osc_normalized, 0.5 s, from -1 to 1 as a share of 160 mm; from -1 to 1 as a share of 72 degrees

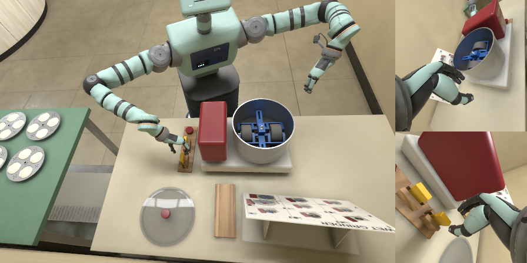R 496 -267 137, 24 -10 -97, 37 93 0, 38, tips 13 14 104, 17 65 106, 4 64 106. L 486 303 305, 5 3 -100, -53 85 0, 37, tips 13 -14 104, 18 -64 105, 3 -64 106. Base. Camera 959 -200 985, -53 3 -84, 27 95 -13

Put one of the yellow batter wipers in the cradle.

[0.017, 0.002, -0.136, 0.003, -0.006, -0.014, 0.32, -0.001, 0.033, -0.001, 0.000, -0.037, 0.000, 0.000, -0.032, 0.000, 0.000, 0.000, 0.000, 0.000, 0.000, 0.000, 0.07, 0.000, 0.000, 0.000, 0.000, 0.000, 0.000, 0.000, 0.000, 0.000, 0.000, 0.000, 0.000]
